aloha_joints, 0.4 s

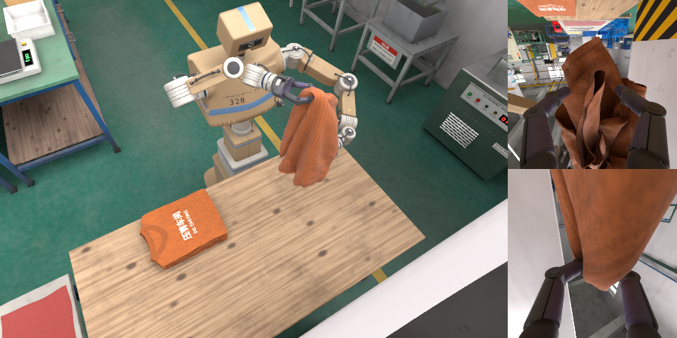R joints 133 17 -84 92 -43 -33 46, 529 16 1510, 86 50 8, -50 87 0, 3, tips 0 -6 145, 0 14 148. L joints 77 38 -94 76 8 41 -11, 535 67 1125, 20 -98 0, 98 20 0, 70, tips 0 43 146, 0 -43 146. Torso joints 540. Base. Camera 1070 -492 2178, -49 26 -83, 46 89 1
[1.337, 0.666, -1.642, 1.324, 0.148, 0.710, -0.186, 0.55, 0.000, 0.043, 0.146, 0.000, -0.043, 0.146, 2.316, 0.295, -1.473, 1.601, -0.758, -0.578, 0.802, 0.02, 0.000, -0.006, 0.145, 0.000, 0.014, 0.148, 0.540, 0.000, 0.000, 0.000]

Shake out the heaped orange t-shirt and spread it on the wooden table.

[1.338, 0.644, -1.640, 1.318, 0.143, 0.690, -0.187, 0.55, 0.000, 0.043, 0.146, 0.000, -0.043, 0.147, 2.316, 0.296, -1.473, 1.602, -0.756, -0.578, 0.801, 0.00, 0.000, 0.026, 0.123, 0.000, -0.036, 0.110, 0.540, 0.000, 0.000, 0.000]
